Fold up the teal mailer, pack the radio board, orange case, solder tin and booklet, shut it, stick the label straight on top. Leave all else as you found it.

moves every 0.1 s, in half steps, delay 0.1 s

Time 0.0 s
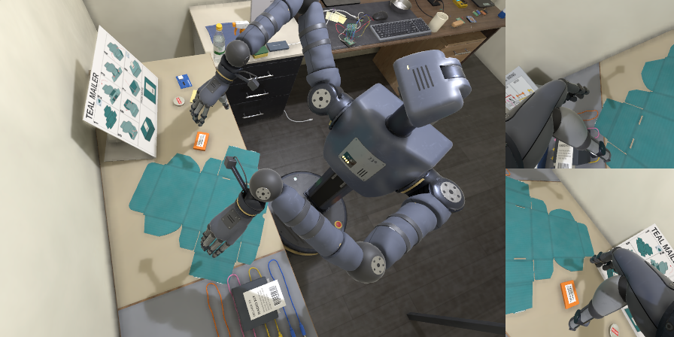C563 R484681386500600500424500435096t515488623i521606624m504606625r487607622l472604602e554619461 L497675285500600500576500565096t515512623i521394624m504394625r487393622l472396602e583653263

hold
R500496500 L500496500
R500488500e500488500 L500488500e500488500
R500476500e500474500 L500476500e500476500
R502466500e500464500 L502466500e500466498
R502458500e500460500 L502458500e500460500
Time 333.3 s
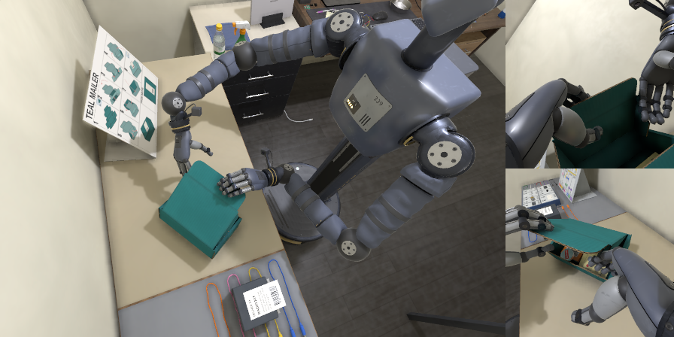C563 R478699344563576483464509407083t515498624i521596625m504596625r488596622l473595607e509658434 L497688321413532462530595513035t515478625i521427626m504429626r488428621l472426609e593681278

hold
Li500504500
Li500504499m500499500
hold
L500500498
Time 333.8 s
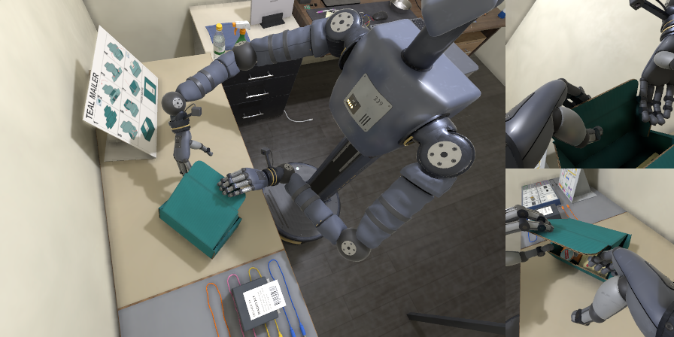C563 R478699345563576483464509407083t515498624i521596625m504596626r488596622l473595607e509658434 L498688321413532462530595513033t515478625i521430626m504429625r488429621l472426609e593681278

L496496489505500497500
L489492478509500493500
Rm500499499 L486492473509500493500
L486492473511500494500i501501500
L486494475511500492500
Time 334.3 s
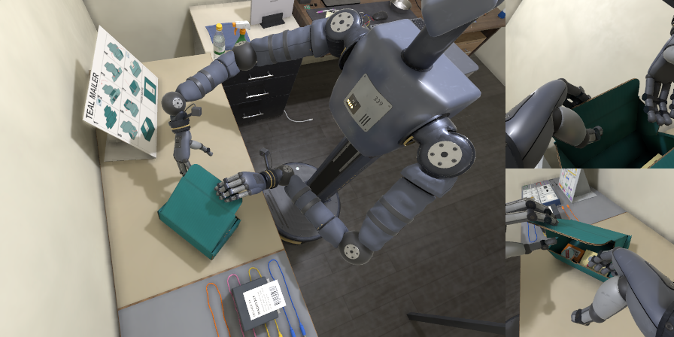C563 R478699344563576483464509407083t515498624i521596625m504596625r488596622l473595607e509658434 L495687317415538465534592519033t515478625i521430625m504429625r488429621l472426609e594680276

L487498478511500492500
L487496480511500494500i500501499
L485494477511500492500i499501499e496486485
L482482473514500490500e493480479
L480470471518500489500t500501500i499499500m500499500r500499500l500499500e496478477
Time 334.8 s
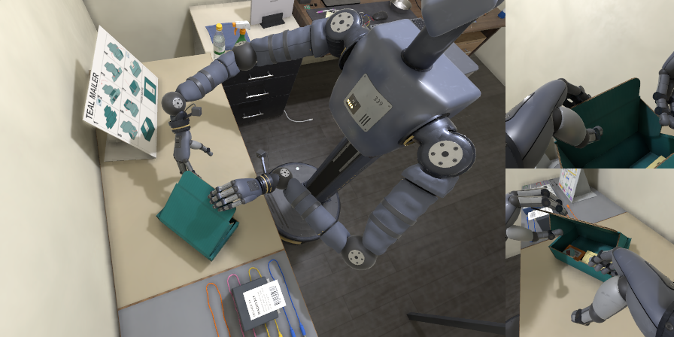C563 R478699344563576483464509407083t515498624i521596625m504596625r488596622l473595607e509659434 L490685310419550470542586531033t515478625i521430625m504429625r488429621l472426609e594676271

L480462471521500485500e495476479
R502500500500502502500t500505500i500496500m500496500r500497500l500497501 L480458471521500485500t500502500i500498500m500498500r500498500l500498500e493472479
R503502492499504508500t500514500i500487500m500488500r500489500l500489502 L484450475518500487500i500498500e489470478
R504504485499506516500t500514500i500487500m500487500r500489500l500488502 L490444484516500488500e487472482
R505504483499508520500t500513500i500487500m500488500r500489500l500488500 L499438496512500490500e484472485
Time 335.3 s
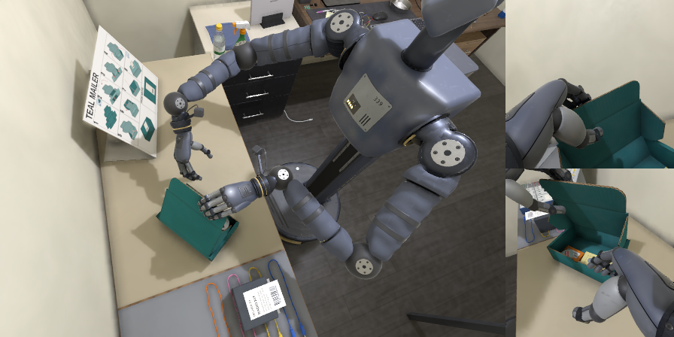C563 R479699343559579481462507408067t515506624i521588625m504588625r488590622l473587609e509659435 L486674303425564480551574544037t515479625i521427625m504427625r488427621l473425609e592670266

R507504483499508522500t500512500i500488500m500488500r500488500l500489500 L507434507506502487500e480468489
R507504481499508522500t500510500i500488500m500488500r500488500l500495500 L519440521502506474500m500501500e469462493
R507504481497508522500t500509500i500495500m500494500r500489500l500495500 L527452533500508460500t500499500i500501501l500501500e458456497
R505504481497508522500t500502500i500496500m500496500r500495500l500496500 L533460538499510453500e453452505
R505504481499508522500t500502500m500498500r500497500 L532464540498512451500i500501500r500501500e450452510
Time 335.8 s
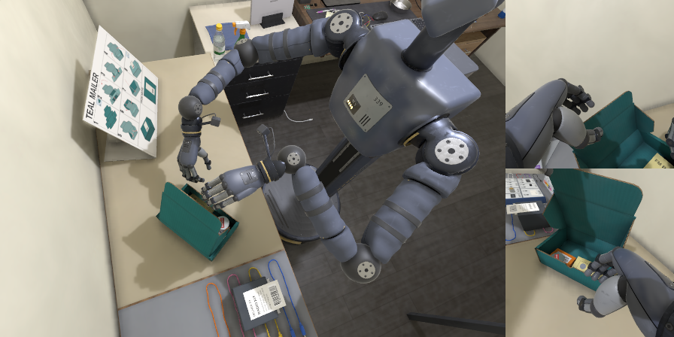C563 R479701337537589476454495411035t515522624i521572625m504572625r488572622l473574609e510660440 L492659309447584487573553544036t515479625i521427626m504428625r488427621l473425609e582657264

R507506481499508522500m500499500 L533468538498512451500e447452518
R507506481499508520500t501511498i499494499m500497500 L531472535499512455500
R507506481499508520500t500501500i500499500m500500501 L519482523500508472500
R507506479497508522500t501509498i500495499m500497499 L507494509500502488500
R507504479497508522500t500496501i500503500m500501500
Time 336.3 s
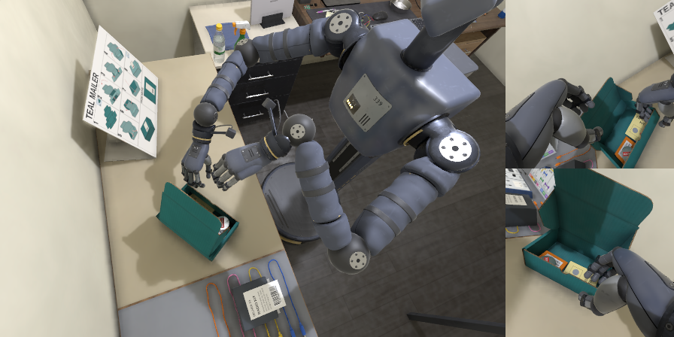C563 R480703332516595472449483415027t515527623i521568625m504570625r488571622l473572609e512662441 L499653317475596489589527537036t515479625i521428625m504428625r488428621l473425609e572648268

R507504479499508522500
R507506479499508522500i500503501m500501501
R507506479499508522500 L500500500
R507506481499508522500
R505506481499508522500
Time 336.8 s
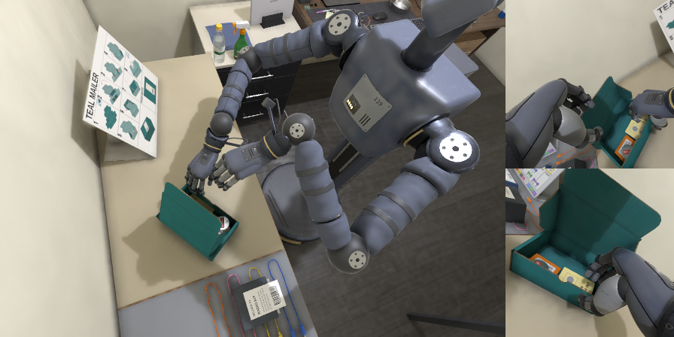C563 R481704326496595470448472419031t515524624i521570626m504570626r488571622l473572609e514666439 L499653317475596489589527537036t515479625i521428625m504428625r488428621l473425609e572648268

R505506479499508522500
R507508481499508520500
R504504488498504512500
R501500496499502506500
hold
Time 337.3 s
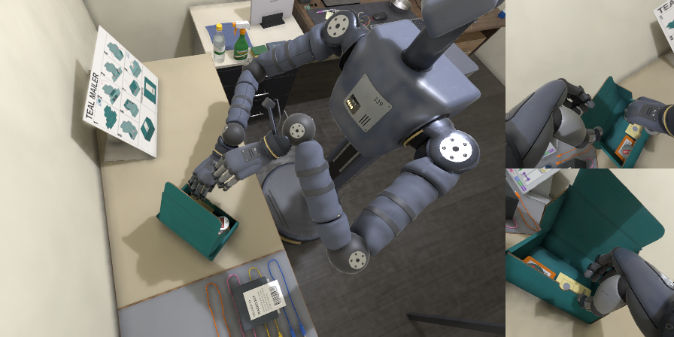C563 R482705322480593469448463423031t515524624i521570626m504570626r488571622l473572609e520674435 L500653317475596489589527537036t515479625i521428625m504428625r488428621l473425609e572648268

R500500500500500500500
hold
R500502500t500501500i500499500m500499500r500499500l500499500
R502514498
R503530496500502500500t500503500i500496500m500496500r500496500l500497500
R503538494t500505499i500496499m500498499r500496500l500497500
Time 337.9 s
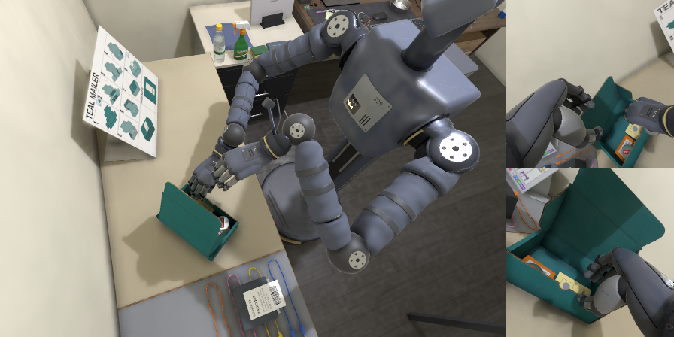C563 R482707322479593469448463423029t515525624i521569626m504569626r488570622l473572609e520675434 L499653317475596489589527537036t515479625i521428625m504428625r488428621l473425609e572648268

R503538496500502500500t500502500i500497500m500497500r500497500l500498500
R502534498t500506499i500496499m500498499l500499500e509510495
R502532500t500500501i500500501m500499500e507506497
R500520500t500505499i500497499m500499499
Rt500498500i500502500m500500501
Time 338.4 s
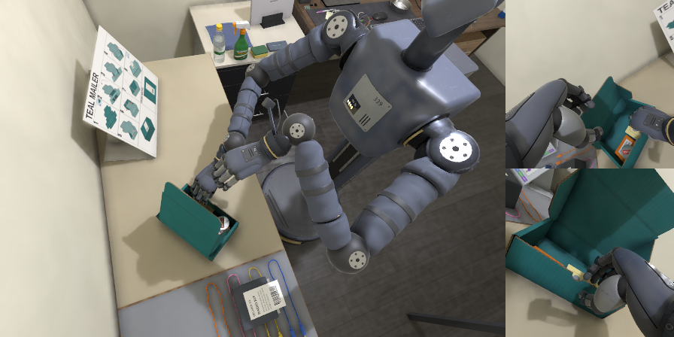C563 R483716321479593469447463424019t515530624i521564625m504566625r488567622l473569609e524679433 L499653317475596489589527537036t515479625i521428625m504428625r488428621l473425609e572648268

Rt500498500
Rt499500501i500498501m500498501r500496500l500497500
Rt500503501m500495500r500495500l500495500
Ri500495500m500494499r500494500l500495500
Rt500505500i500494500m500494500r500494500l500495500
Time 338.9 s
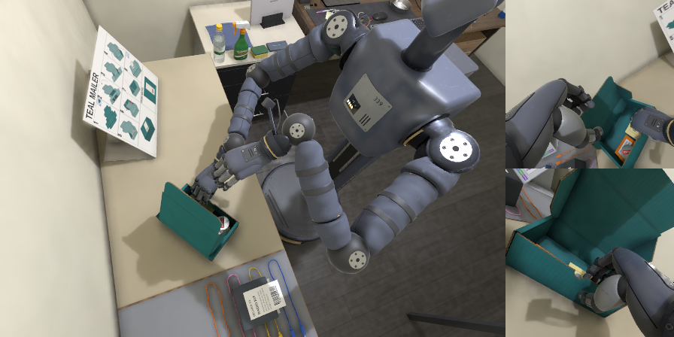C563 R483717321479593469447463424015t515532625i521561626m504561625r488562622l472565609e524679433 L499653317475596489589527537036t515479625i521428625m504428625r488428621l473425609e572648268

Rt500505500i500494500m500495500r500494500l500495500
Rt500505500i500494500m500495500r500494500l500495500
Rt500505500i500493500m500494500r500494500l500495500
Rt500505500i500494500m500495500r500494500l500495500
Rm500495500r500500499l500497500
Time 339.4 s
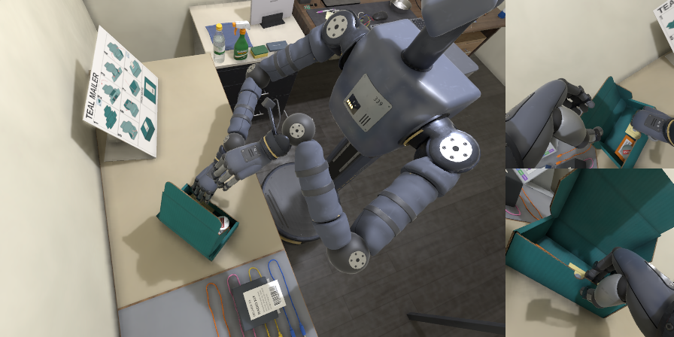C563 R482717321479593469447463424002t515537625i521554627m504554626r488555622l472558609e524679433 L499653317475596489589527537036t515479625i521428625m504428625r488428621l473425609e572648268

Rt501511496i499493497m500499499r500497499
Rt502522490i499488494m500497497r500497498l501499500
Rt504531485i498483492m501495496l501498499
Rt503529486i499486493r501496498
Rt503528487i499485493m500494497l500497499
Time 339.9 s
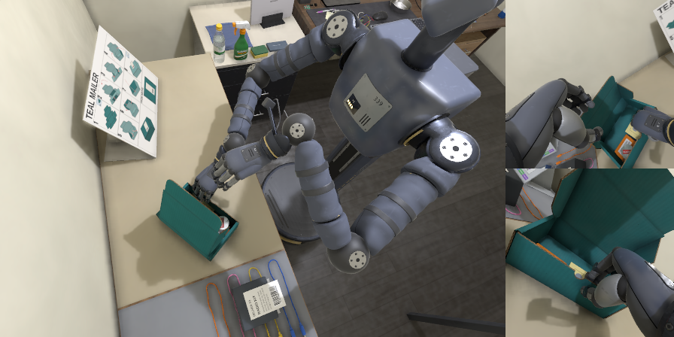C563 R483718321479593470447463424000t515539624i519552626m504552625r487553621l473556609e524679433 L499653317475596489589527537036t515479625i521428625m504428625r488428621l473425609e572648268

R502498500i501483493l500499500
R515498506500506500500r500497499
R528496515500514500500
R535496520500516500500i503481492l500499500
R537496522500516500500
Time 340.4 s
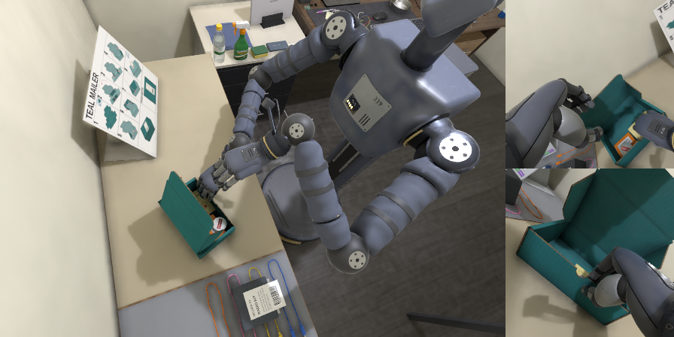C563 R487717324477593472441464428000t515540624i517553626m503552624r488550621l473554609e529683434 L499653317475596489589527537036t515479625i521428625m504428625r488428621l473425609e572648268

R539496522500516498500
R537494520502518498500
R537492520502518498500
R537490520503518496500
R535488520505518495500
